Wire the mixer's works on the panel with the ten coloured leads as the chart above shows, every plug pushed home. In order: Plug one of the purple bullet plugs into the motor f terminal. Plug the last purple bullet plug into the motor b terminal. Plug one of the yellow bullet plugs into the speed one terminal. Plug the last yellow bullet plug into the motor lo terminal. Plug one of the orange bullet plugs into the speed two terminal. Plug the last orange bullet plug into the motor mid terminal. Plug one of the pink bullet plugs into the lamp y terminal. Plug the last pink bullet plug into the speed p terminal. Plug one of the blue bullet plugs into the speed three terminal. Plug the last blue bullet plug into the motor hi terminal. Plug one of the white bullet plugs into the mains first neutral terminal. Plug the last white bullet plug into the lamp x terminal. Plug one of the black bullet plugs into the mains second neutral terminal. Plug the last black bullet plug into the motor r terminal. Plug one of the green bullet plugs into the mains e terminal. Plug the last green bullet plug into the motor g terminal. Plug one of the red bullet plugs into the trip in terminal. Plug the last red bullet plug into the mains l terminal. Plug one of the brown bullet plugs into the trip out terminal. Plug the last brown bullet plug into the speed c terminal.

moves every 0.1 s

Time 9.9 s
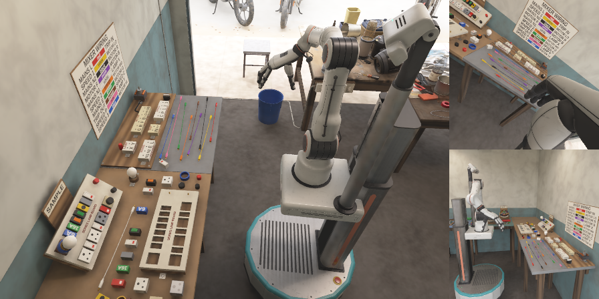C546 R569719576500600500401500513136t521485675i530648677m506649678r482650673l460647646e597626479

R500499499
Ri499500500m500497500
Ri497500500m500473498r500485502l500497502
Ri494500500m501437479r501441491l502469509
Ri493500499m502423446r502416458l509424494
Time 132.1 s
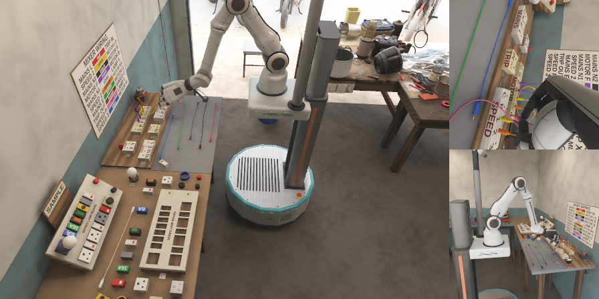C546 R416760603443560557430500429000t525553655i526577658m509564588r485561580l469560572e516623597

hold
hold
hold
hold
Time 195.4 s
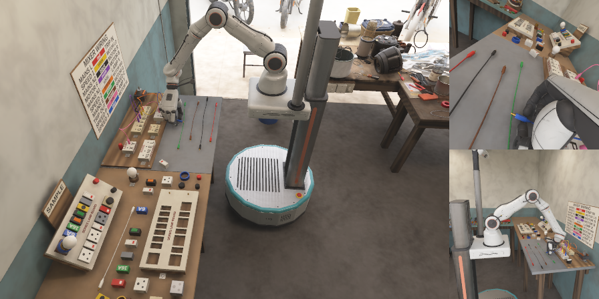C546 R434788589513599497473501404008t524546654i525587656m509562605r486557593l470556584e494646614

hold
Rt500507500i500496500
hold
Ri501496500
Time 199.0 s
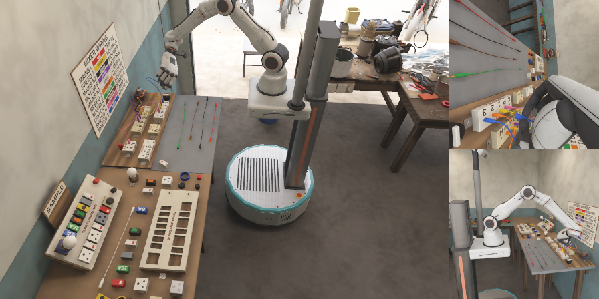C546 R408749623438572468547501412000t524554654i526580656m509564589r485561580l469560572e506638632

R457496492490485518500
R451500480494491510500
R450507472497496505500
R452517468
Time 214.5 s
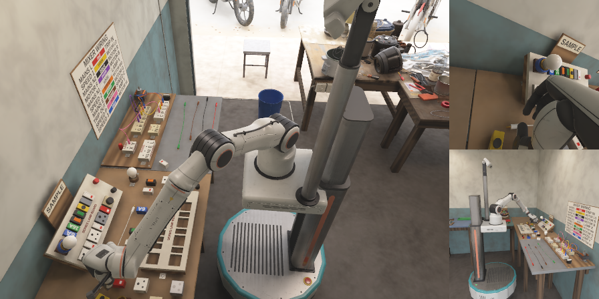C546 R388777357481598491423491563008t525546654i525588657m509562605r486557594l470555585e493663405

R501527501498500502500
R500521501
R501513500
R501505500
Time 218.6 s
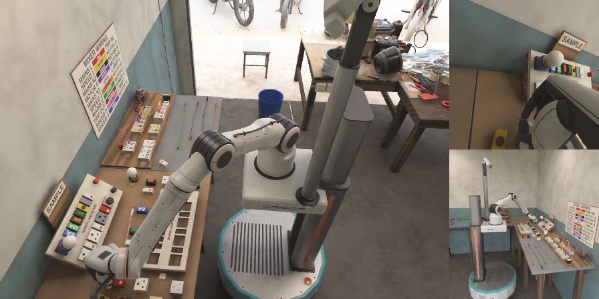C546 R388778357480597489423491563000t524552655i526577658m509563596r486559586l470558577e493663405

hold
hold
hold
R502501496500491500500
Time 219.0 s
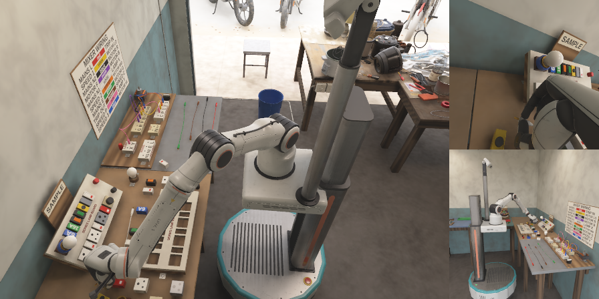C546 R388778357480597489422491562000t524552655i526577658m509563596r486559586l470558577e493662405

R504504492500483500500
R504510492500487500500
R504515494
R503517497t500504498i501496498r500500499
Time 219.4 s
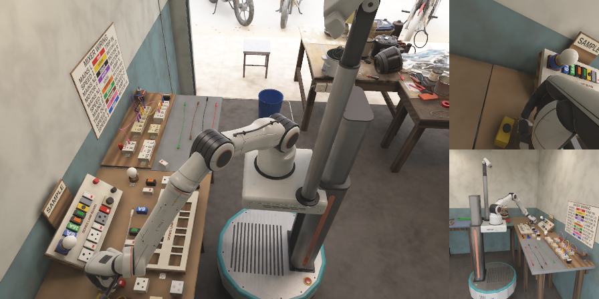C546 R389784353482597487413491549000t524552655i526577658m509563596r486559586l470558577e493662405

R501513499t500503498i501497498m500500499l500500499
R501507501
R501501501t500503499i500497499m499500500l501500500
Rr499500501
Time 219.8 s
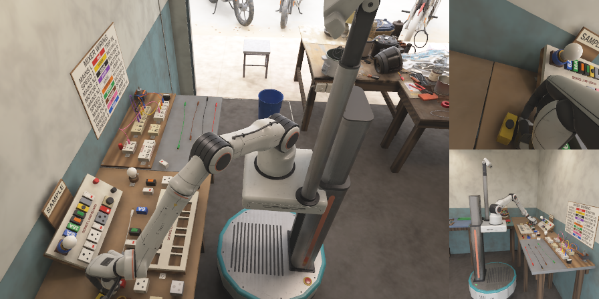C546 R389787353482597486413491549000t524552654i526577657m509563595r486559585l470558577e493665404

Ri500498499m500500501
Rt500502499i500498499l500500501
Rt500501500i500499500r500500499l500500499
Rt500499500i500501500m500500499r501500499l500500499
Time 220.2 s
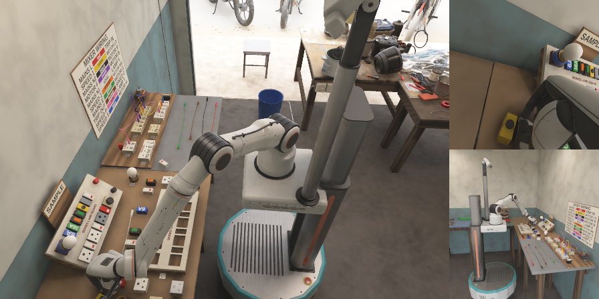C546 R389787353482597486413491549000t524552654i526578657m509562596r486558585l469558577e493665404

Rt500498500
Rt500497500i500502500
Rt500497500i500503500
R501499500t500494500i499508500m500500502r500500501l500500502
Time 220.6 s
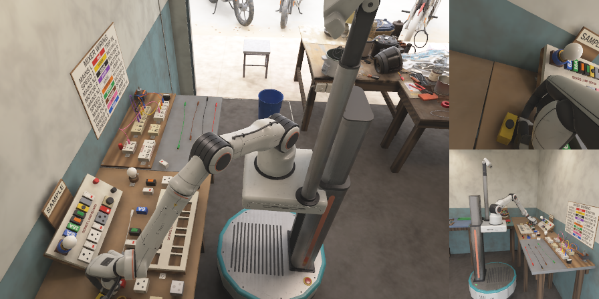C546 R389787353482597486413491549000t524550654i526580657m509562595r487558585l469557576e493665404

Rt500492500i499509499m500498505r499499503
Rt500491501i499506500m500499508
Rm499500507r499500503l500500502
Rm500500503r500500503l500500502
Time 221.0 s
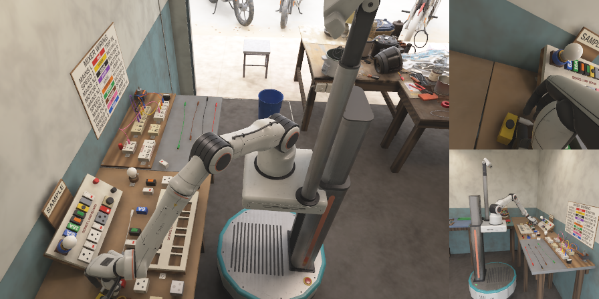C546 R389787353482597486413491549012t524542654i525588657m509561603r486558588l469557579e493665404

Rt500497501m500501503r500500503l500500502
Rt500498501r500500503l500500502
R502499503t500499501r500500503l501500502
R503499505r500500503l501500502
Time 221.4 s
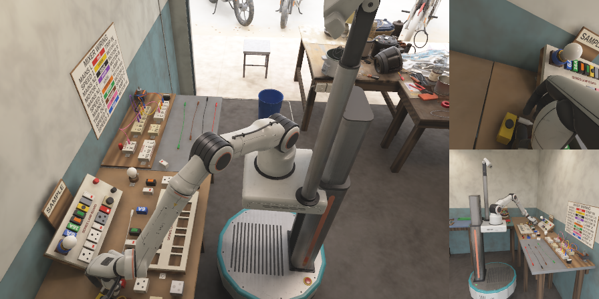C546 R390787353482597486413491549013t525541654i525588657m509562605r486558591l469557582e493664405

R504500506t500500501l501499502
R504500506
R503501504t499501500
R501503502l501499501
R501503502t498501500
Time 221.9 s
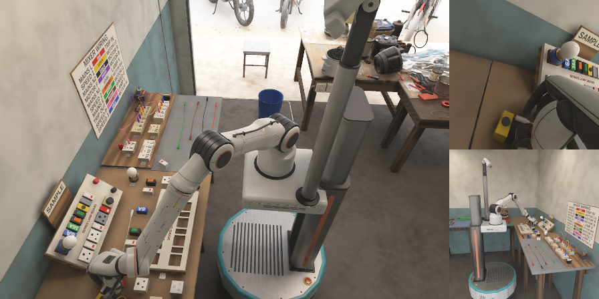C546 R391787355482597486413491549012t525542654i525588657m509562605r486558593l469556584e493663405

hold
Rt498501501
hold
hold
Rt498501501
R500501502
hold
Rt499501501
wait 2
Rt500505500i501494499
hold
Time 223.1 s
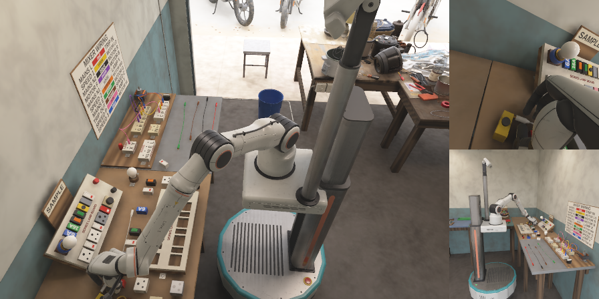C546 R391787355482597486413491549009t524545655i525587657m509562605r486557594l470556584e493663405

Ri500494500
R501501501t500503500i500495500
Ri500495500
Rt500503500i501495500
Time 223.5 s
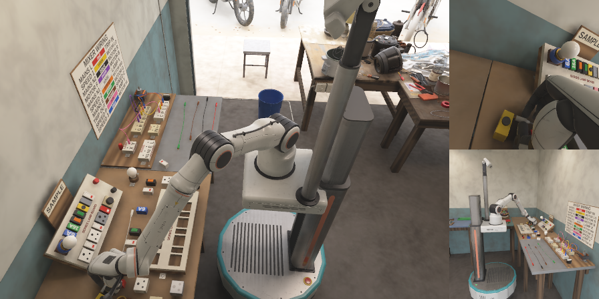C546 R391787355482597486413491549001t525549654i526580657m509562605r486557594l470556584e493663405

Rt500504500i501495500
Ri501495500
Rt499500500i500498499
Rt500503498i500496497m500500498r500500498l500500499
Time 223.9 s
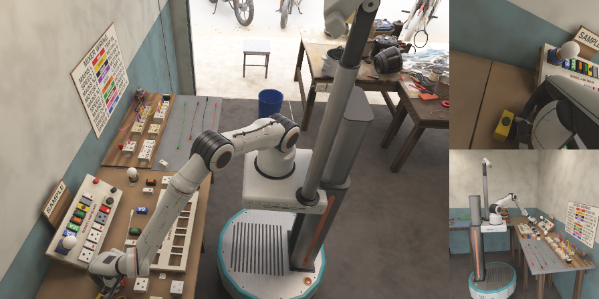C546 R391787355482597486413491549000t525550655i527577658m509562605r486557594l470556584e493663405

Rt500506497i501494496m500499495r500500496l500500496
Rt500508497i501493496r500500496l501501496
R500499502t500508497i501493496m500500495r500500496l501501496
R500497502m500500495r500500496l501501496
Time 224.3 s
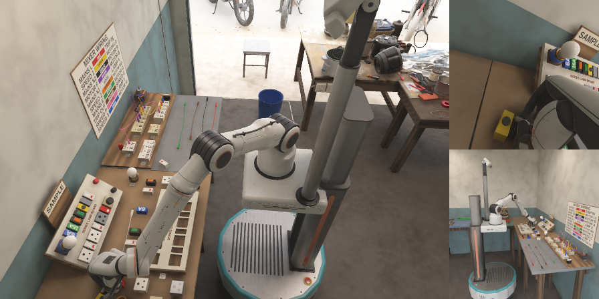C546 R391787355482597486413491549000t525551654i526576656m509561600r486557589l470556580e493663405

R501494501t500508497r500500496
R501491501t500506498i501495498m500500496r500501496l500501497
R501489501t500504499i501497499m500500496r500501496l500501497
R501487501m500500496r500501496l500501497
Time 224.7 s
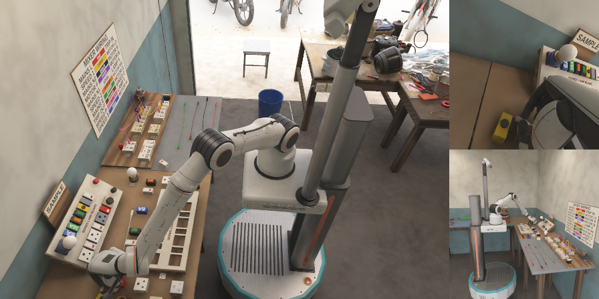C546 R391784355482597486413491549000t525551655i526576657m510562594r486558584l470558576e493661406

R501484501m500501497r499501497l500501498
R501483501r499502498
R501487501
R501493500
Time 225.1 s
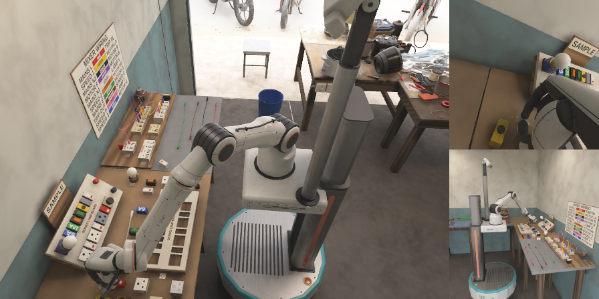C546 R391778355482597486413491549000t525551655i527576657m510563591r486560581l469559574e495657407

hold
hold
R501499501
R501493501t500505498i500495498m500501500
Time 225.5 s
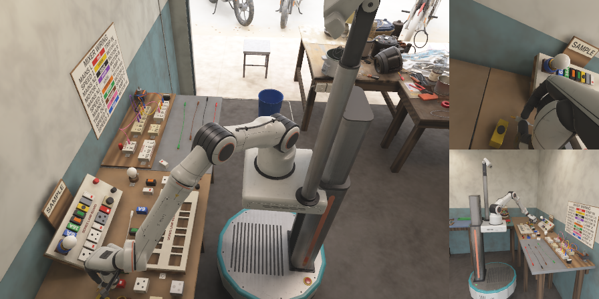C546 R391778355482597486413491549000t525551655i527576657m510563591r486560581l469559574e495657407

R501481502m500501499r500501499l500500499
R501466504t500506497i501494497m500501498r500501498
R502454507
R502448511r500501499
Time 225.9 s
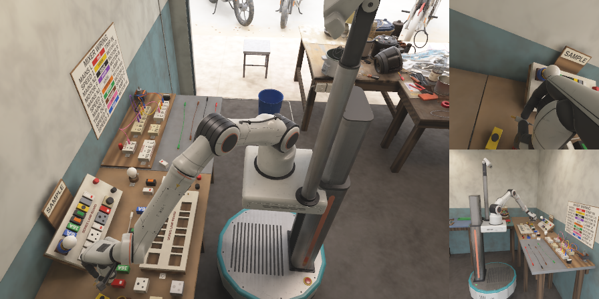C546 R391765356481597486413491549000t525551655i527576657m510564590r486560580l469559573e498649410

R502446516t500508497i501493496
R503448521500499500500i501492495
R503448524501499501500t501510496i502491495l501501499
R504451527503499504500t501511495i502489494
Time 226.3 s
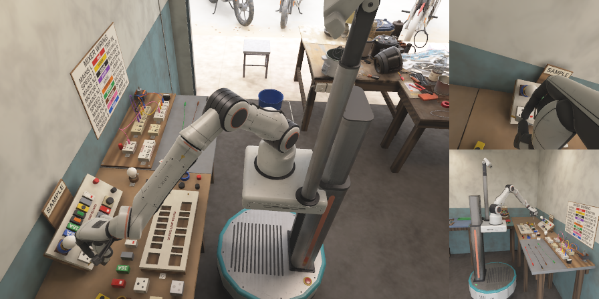C546 R392742365480597486413489548000t525552655i526576657m510564589r486561580l469559573e505634419

R505453530505497509500t501512494
R506456532507495513500i502488493
R506458534508494515500
R506463534508492516500
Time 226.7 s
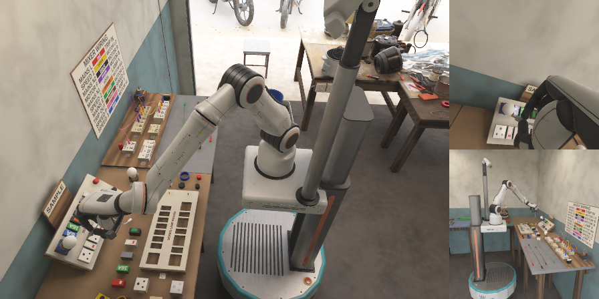C546 R393723378464593493414470540000t525552655i526576657m510564589r486561580l469560572e516621430

R505469531508490516500
R504476528508490515500
R504481525507489514500
R504485523505488513500
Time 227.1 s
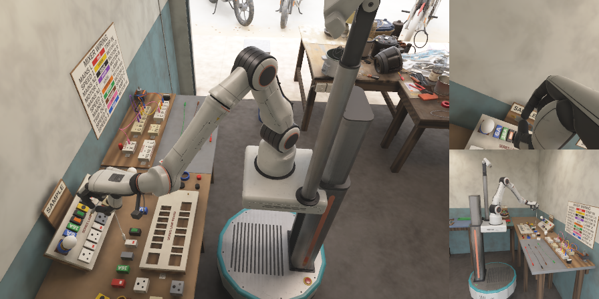C546 R394711391445583496418447522000t525552655i526576657m510564589r486561580l469560572e525614440

R503487521504488511500
R503490519503487509500
R502492517502487508500
R502494516502487506500
